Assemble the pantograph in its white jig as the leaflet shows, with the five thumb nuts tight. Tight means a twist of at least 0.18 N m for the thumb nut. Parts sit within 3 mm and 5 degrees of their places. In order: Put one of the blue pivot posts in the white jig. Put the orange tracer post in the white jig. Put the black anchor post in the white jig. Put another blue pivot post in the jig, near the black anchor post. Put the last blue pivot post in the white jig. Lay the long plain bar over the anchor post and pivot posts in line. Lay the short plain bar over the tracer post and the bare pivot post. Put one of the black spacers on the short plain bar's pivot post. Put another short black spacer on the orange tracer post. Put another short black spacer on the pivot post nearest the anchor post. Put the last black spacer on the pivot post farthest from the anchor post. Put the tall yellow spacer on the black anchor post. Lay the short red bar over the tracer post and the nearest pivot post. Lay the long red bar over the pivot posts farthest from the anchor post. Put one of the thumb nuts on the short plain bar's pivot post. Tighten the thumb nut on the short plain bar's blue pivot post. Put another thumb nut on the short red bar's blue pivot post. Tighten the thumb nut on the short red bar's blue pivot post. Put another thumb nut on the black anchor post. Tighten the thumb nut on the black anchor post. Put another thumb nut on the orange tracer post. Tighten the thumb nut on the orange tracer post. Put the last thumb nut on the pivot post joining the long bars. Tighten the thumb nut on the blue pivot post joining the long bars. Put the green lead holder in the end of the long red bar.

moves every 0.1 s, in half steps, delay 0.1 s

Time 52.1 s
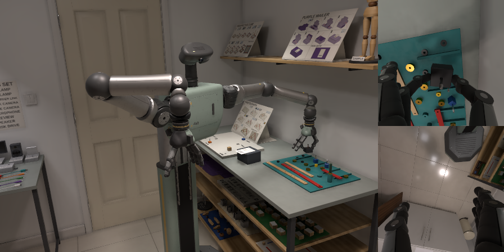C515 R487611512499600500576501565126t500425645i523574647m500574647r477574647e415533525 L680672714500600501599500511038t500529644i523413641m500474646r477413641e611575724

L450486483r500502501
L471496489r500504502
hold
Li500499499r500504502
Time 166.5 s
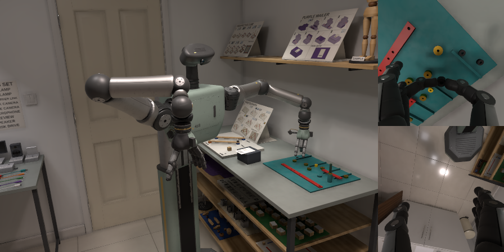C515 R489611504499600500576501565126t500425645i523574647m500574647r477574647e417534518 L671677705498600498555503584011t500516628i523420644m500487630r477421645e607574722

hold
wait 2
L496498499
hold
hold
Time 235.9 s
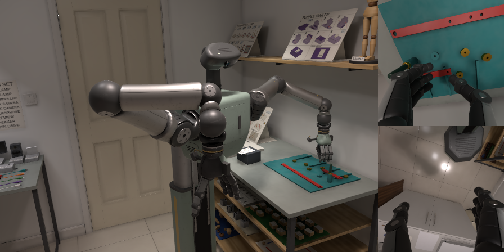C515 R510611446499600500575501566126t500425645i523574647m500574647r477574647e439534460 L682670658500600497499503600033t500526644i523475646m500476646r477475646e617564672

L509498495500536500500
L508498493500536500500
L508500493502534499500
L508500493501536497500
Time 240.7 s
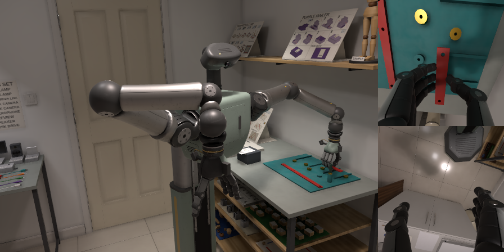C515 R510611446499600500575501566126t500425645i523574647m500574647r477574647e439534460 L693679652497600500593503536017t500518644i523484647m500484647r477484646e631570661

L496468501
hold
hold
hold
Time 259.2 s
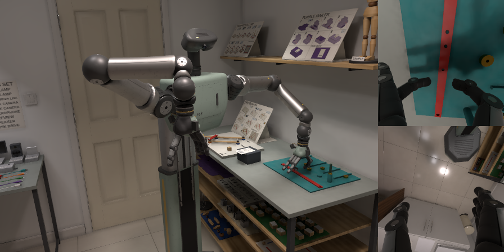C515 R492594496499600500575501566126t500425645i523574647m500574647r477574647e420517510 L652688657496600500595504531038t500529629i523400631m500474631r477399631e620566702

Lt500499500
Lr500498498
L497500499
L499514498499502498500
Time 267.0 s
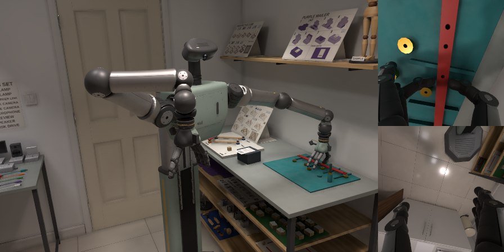C515 R492605496499600500575501566126t500425645i523574647m500574647r477574647e420528509 L693693686496600500589503546021t500520629i523406636m500482631r477406636e629589684

Lt500507500i500495496m500492500r500495496
hold
hold
Li500496496r500496496
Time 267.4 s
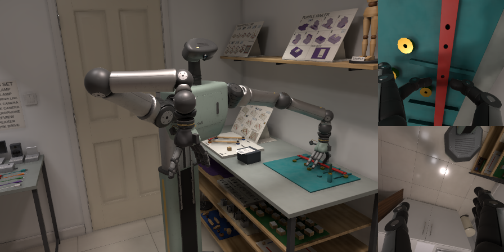C515 R492605496499600500575501566126t500425645i523574647m500574647r477574647e420528509 L693693686496600500589503546034t500526629i523401632m500475631r477401632e629589684

hold
hold
L496490499i500496496r500496496
L496478499i500496496r500496496
L496468501
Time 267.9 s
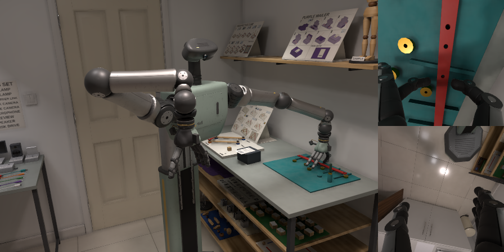C515 R492605496499600500575501566126t500425645i523574647m500574647r477574647e420528509 L693692686496600500589503546036t500528629i523401632m500474631r477401632e628588686

L496462501
L498468501
L498482501
hold
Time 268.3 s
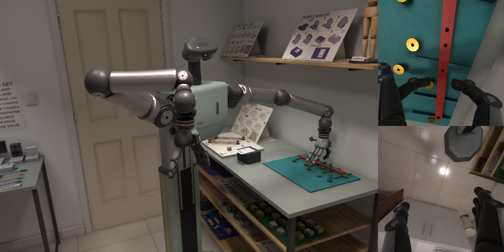C515 R492605496499600500575501566126t500425645i523574647m500574647r477574647e420528509 L693685686496600500589503546036t500528629i523401632m500474631r477401632e628585688

hold
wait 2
Lt500502503i500497498m500498502r500497498
Lt500511511i500504503m500488510r500504503
Lt500528517i500515510m500471516r500515510
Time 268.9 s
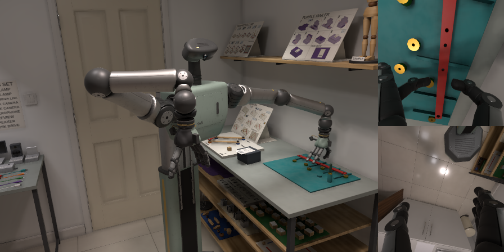C515 R492605496499600500575501566126t500425645i523574647m500574647r477574647e420528509 L693685686496600500589503546038t500529630i523400631m500473632r477400631e628585688

Lt500538515i500523514m500464514r500523514
Lt500536508i500521512m500468507r500521512
Lt500523501
Lt500514498i500507503m500490500r500507503
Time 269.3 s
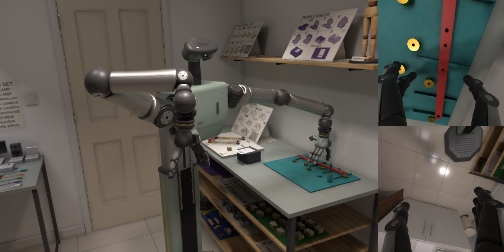C515 R492605496499600500575501566126t500425645i523574647m500574647r477574647e420528509 L693685686496600500589503546115t500567647i523421645m500434648r477421645e628585688

Lm500494499
hold
L496492499t500497499i500504500m500503499r500504500
L496482501t500493500i500507500m500508500r500507500
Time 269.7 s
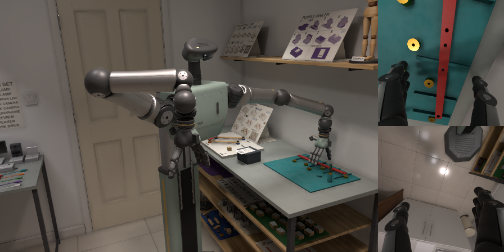C515 R492605496499600500575501566126t500425645i523574647m500574647r477574647e420528509 L693685686496600500589503546126t500575645i523426647m500426647r477426647e628585689

L495474504t500490500i500510500m500511500r500510500
L494472506t500490499i500510499m500511499r500510499
L493474511t500491499i500510499m500511499r500510499
L490478514t500493500i500510500m500510500r500510500
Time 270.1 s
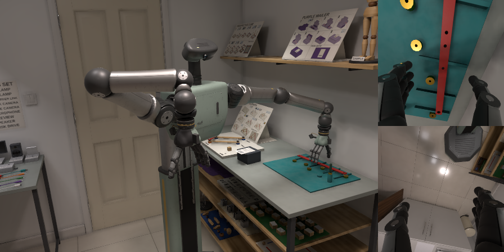C515 R492605496499600500575501566126t500425645i523574647m500574647r477574647e420528509 L692680687496600500589503546107t500564645i523438647m500440647r477438647e627582691

L489482516t500494500i500511500m500510500r500511500
L487486519t500494500i500512500m500511500r500512500
L488488521t500493500i500512500m500512500r500512500
L486490521t500492499i500511500m500512500r500511500
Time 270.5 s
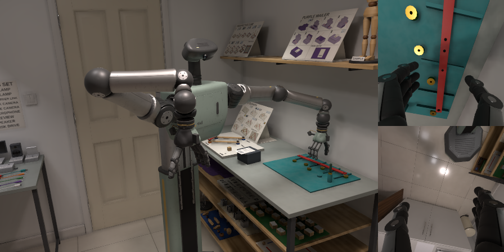C515 R492605496499600500575501566126t500425645i523574647m500574647r477574647e420528509 L691677691496600500589503546088t500557645i523451647m500452646r477451647e624579696

L486492521t500491499i500511500m500512500r500511500
L487492523t500491500i500512500m500512500r500512500
L487494523t500490500i500512500m500512500r500512500
L487496523498498501500t500490500i500512500m500511500r500512500
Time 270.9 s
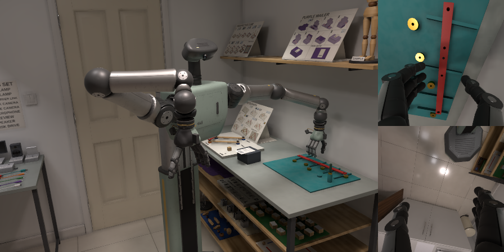C515 R492605496499600500575501566126t500425645i523574647m500574647r477574647e420528509 L688676696496600500589503546066t500549645i523464647m500466647r477464647e622577699

L487496523t500490500i500505500m500505500r500505500
L485496524500500500500t500490500i500505500m500504500r500505500
L484498522t500489500i500503500m500502500r500503500
L487500523t500488500i500503500m500502500r500503500
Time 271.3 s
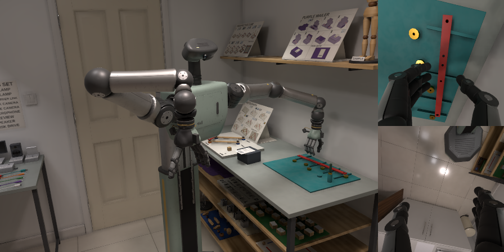C515 R492605496499600500575501566126t500425645i523574647m500574647r477574647e420528509 L686676700496600499588504547049t500539645i523472647m500473647r477472647e621575702

L487500523t500497500i500502500m500502500
L486500521t500492498i500506499m500506499r500506499
L486502521t500498500i500501500m500501500r500501500
L486504521t500498500
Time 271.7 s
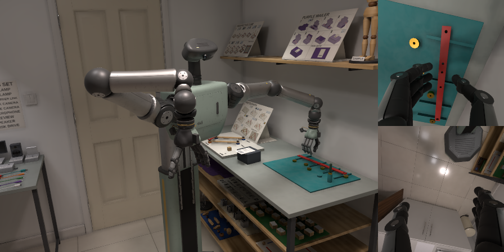C515 R492605496499600500575501566126t500425645i523574647m500574647r477574647e420528509 L684676705496600500588504547035t500530645i523476646m500477646r477476646e619573705

L488504521t500492498i500502499m500502499r500502499
L488506521t500498500i500498500m500498500r500499500
L487512519
L490516514i500498501
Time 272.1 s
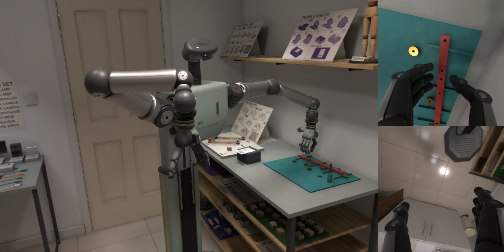C515 R492605496499600500575501566126t500425645i523574647m500574647r477574647e420528509 L681678710496600499588504547031t500526644i523477646m500477646r477477646e618572706

L492520509
L495522504
L497516503
L498506501r500499500
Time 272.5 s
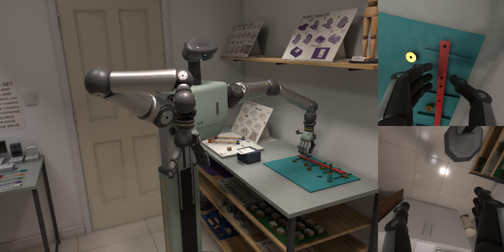C515 R492605496499600500575501566126t500425645i523574647m500574647r477574647e420528509 L680682712496600499588504547034t500527645i523475647m500475646r477476646e618573705

hold
hold
hold
hold
L498512501
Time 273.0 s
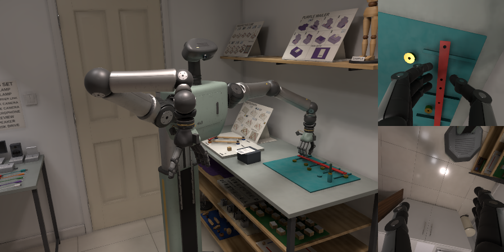C515 R492605496499600500575501566126t500425645i523574647m500574647r477574647e420528509 L680684712496600500588504547034t500527645i523475647m500475646r477475646e618573705

L498528501499500498500
L500530500
L498524501
L496514501
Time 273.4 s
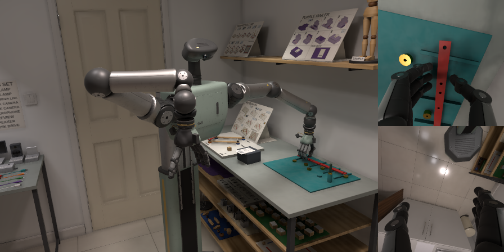C515 R492605496499600500575501566126t500425645i523574647m500574647r477574647e420528509 L681689712497600499588503547034t500527645i523475647m500475646r477475646e620577703

hold
L498498501
Lt500499500i500502499m500501500r500501500
Lt500496500i500506499m500504500r500505500
Lt500492500i500509500m500508500r500508500
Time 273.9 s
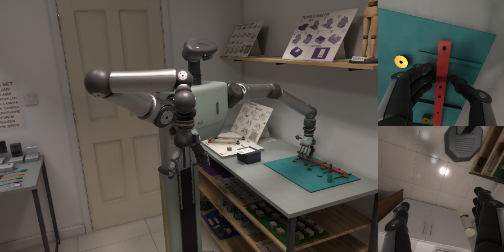C515 R492605496499600500575501566126t500425645i523574647m500574647r477574647e420528509 L681691712497600499588503547034t500526645i523476646m500475646r477475646e620577703

Lt500489500i500511500m500510500r500511500
Lt500489500i500510500m500511500r500511500
Lt500498500i500501500m500501500r500501500
Lt500491496i500504498m500502498r500503498
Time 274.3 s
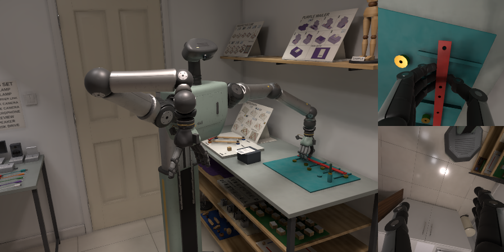C515 R492605496499600500575501566126t500425645i523574647m500574647r477574647e420528509 L681690712497600499588503547019t500520646i523484647m500484647r477484647e620577703

Lt500483492i500507496m500506497r500507496
L498496501t500480491i500510496m500509497r500509496
L496486501t500480491i500512496m500511497r500511496
L496472499
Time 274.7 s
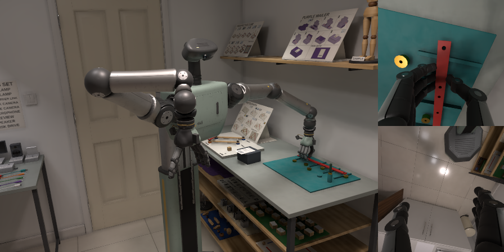C515 R492605496499600500575501566126t500425645i523574647m500574647r477574647e420528509 L681690712497600499588503547017t500518644i523483646m500483646r477483646e620577703

L497452499
L493438498
L470448491e471464535
L446470482
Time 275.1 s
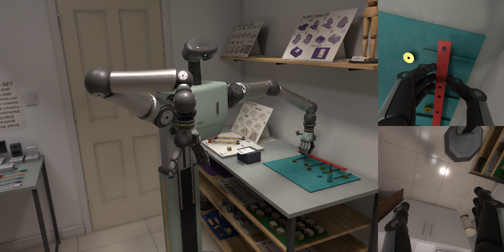C515 R492605496499600500576501566126t500425645i523574647m500574647r477574647e420528509 L680680711497600500588503547017t500518644i523484646m500484646r477483646e615569709

L441488480
L453494486
L473498490
hold
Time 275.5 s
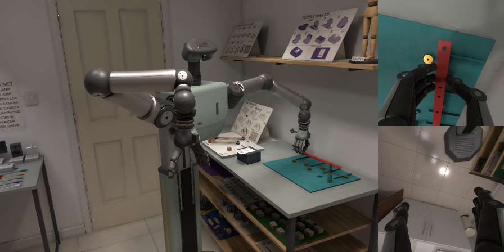C515 R492605496500600500575501566126t500425645i523574647m500574647r477574647e420528509 L669678708497600500588503547017t500518644i523484646m500484646r477483646e609564714

L497500499498500501500
L498498501
hold
L496494501
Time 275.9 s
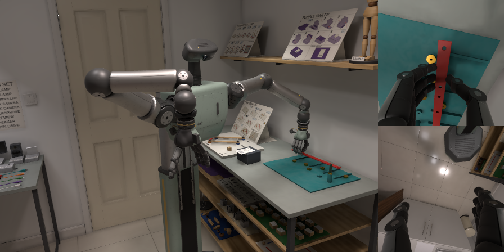C515 R492605496499600500575501566126t500425645i523574647m500574647r477574647e420528509 L669678707497600499588503547017t500518644i523484646m500484646r477483646e609564714

L498482501
L498470501
L498468501
L497474499
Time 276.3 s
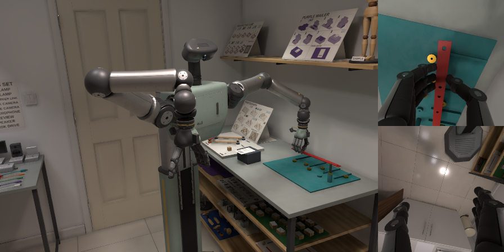C515 R492605496499600500575501566126t500425645i523574647m500574647r477574647e420528509 L669674707497600499588503547017t500518644i523484646m500484646r477483646e608562715

L496484499
hold
L498498501
hold
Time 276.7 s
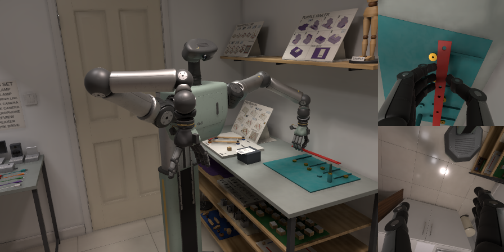C515 R492605496499600500575501566126t500425645i523574647m500574647r477574647e420528509 L669672707497600499588503547017t500518644i523484646m500484646r477483646e607561715

hold
B494502503
B484504508
B473507515
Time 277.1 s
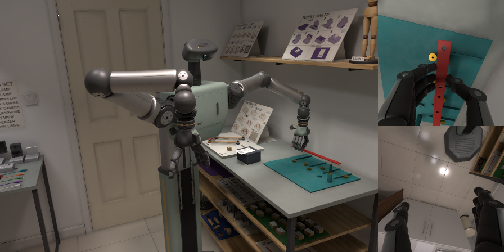C515 R492605496499600500575500566126t500425645i523574647m500574647r477574647e420528512 L668672709496600499588504547017t500518644i523484646m500484646r477483646e605561719

B463509520
B453512525
B447513529
B441515533
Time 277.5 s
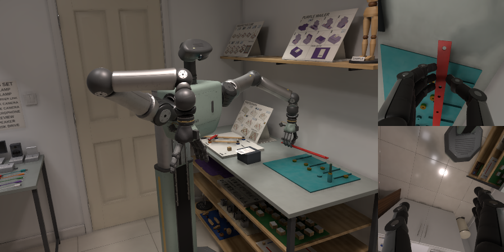C515 R492605513500600500571500571126t500425645i523574647m500574647r477574647e419529524 L653672737497600499585504553017t500518644i523484646m500484646r477483646e588561745

B438515534
B435516535
B436515534
B437515534
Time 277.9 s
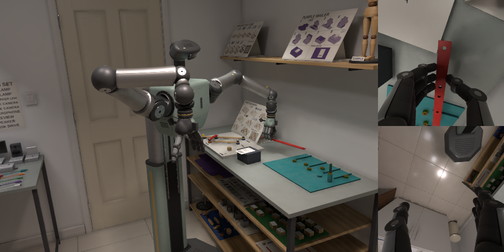C515 R491605535499600499564501577126t500425645i523574647m500574647r477574647e417528537 L632672772497600498580504560017t500518644i523484646m500484646r477483646e569561770

B443514531
B450512528
B457510524
B466508518
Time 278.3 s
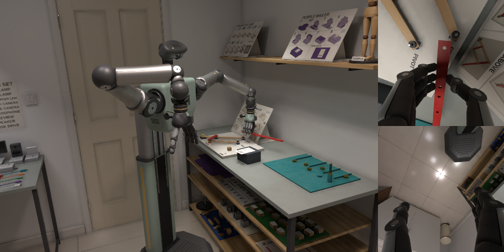C515 R486605560500600499556501583126t500425645i523574647m500574647r477574647e413528555 L601672810497600498573504568017t500518644i523484646m500484646r477483646e538561804

B477506512
B489503507
hold
hold
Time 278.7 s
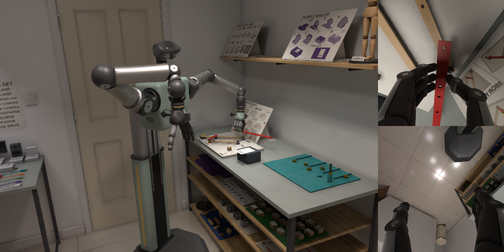C515 R483605568500600499553501585126t500425645i523574647m500574647r477574647e412528559 L591672822498600497571504571017t500518644i523484646m500484646r477483646e530561811

hold
Lt500481492m500511496
hold
hold
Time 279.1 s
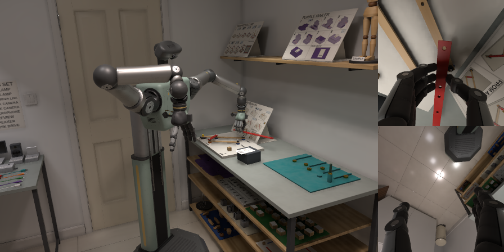C515 R485605566499600500553501585126t500425645i523574647m500574647r477574647e412528559 L592672820497600498571504570017t500518644i523484646m500484646r477483646e531561810

hold
hold
L499496498500502500500
L497484497500510500500
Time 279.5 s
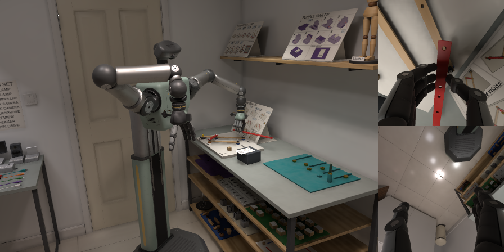C515 R484605567500600500553501585126t500425645i523574647m500574647r477574647e412528559 L592672821497600498571504570017t500518644i523484646m500484646r477483646e531561810

L494474496500520500500
L494476494499530498500
L495486491499536498500
L496492489500536500500
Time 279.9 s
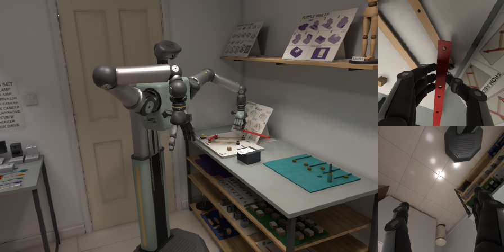C515 R484605567500600499553501585126t500425645i523574647m500574647r477574647e412528559 L591668820497600498582503557017t500518644i523484646m500484646r477483646e529559811

L496494489500536500500
L497496491500536500500
L495496491500536500500
L494496489500536500500
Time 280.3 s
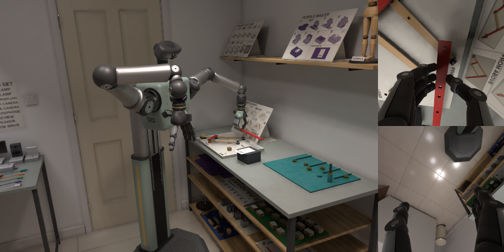C515 R484605567500600499553501585126t500425645i523574647m500574647r477574647e412528559 L591668818496600499594504533017t500518644i523484646m500484646r477483646e530558810

L495496491499536498500
L495496491499536498500
L494498489500536500500
L494500489500536500500
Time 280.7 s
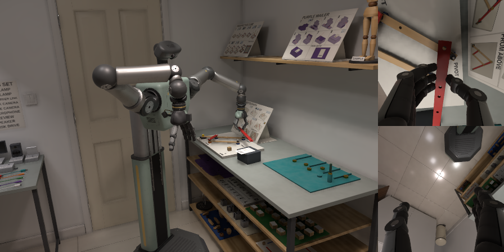C515 R484605567500600499553501585126t500425645i523574647m500574647r477574647e412528559 L591667816496600500600504506017t500518644i523484646m500484646r477483646e530556810

L496502489500536500500
L497502491500536500500e502502499
L495504491500536500500e502502499
L495508491500536500500e504502499
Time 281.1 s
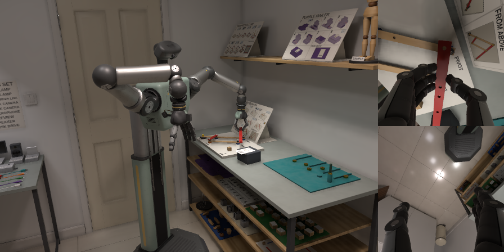C515 R484605567500600500553501585126t500425645i523574647m500574647r477574647e412528559 L590668814496600501598504479017t500518644i523484646m500484646r477483646e530556810

L495514491499536498500e504502499
L494522489499534498500e508506497
L495528491500530500500e511510496
L496536495500520500500e512520498
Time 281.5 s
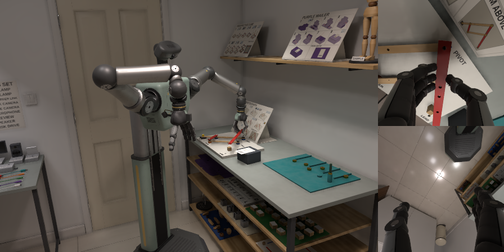C515 R484605567500600500553501585126t500425645i523574647m500574647r477574647e412528559 L590672812497600502589504454017t500518644i523484646m500484646r477483646e532557809

L497538499500510500500e512520498
L497524499e511510496
hold
hold
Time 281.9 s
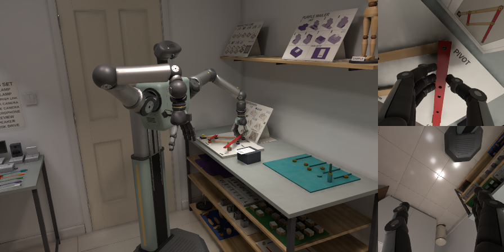C515 R484605567500600499553501585126t500425645i523574647m500574647r477574647e412528559 L590679812496600503585505448017t500518644i523484646m500484646r477483646e534560809

hold
hold
L498500501
L498500501497500499500
